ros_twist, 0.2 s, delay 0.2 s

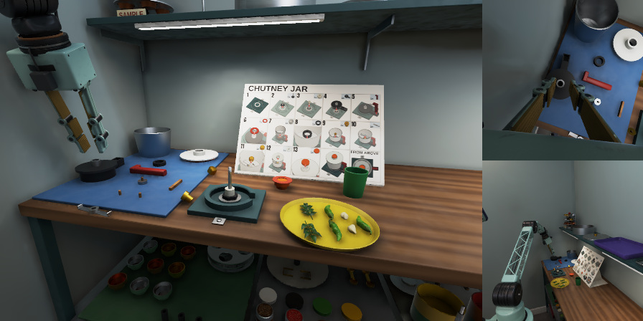R 1112 -99 111, 20 -29 -94, -82 -58 1, 38. Camera 416 180 266, 55 -78 -30, -81 -58 1

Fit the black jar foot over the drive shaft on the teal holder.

twist: {linear: {x: 0.007, y: 0.000, z: -0.011}, angular: {x: 0.00, y: 0.00, z: 0.00}}
gripper: {position: 0.038}
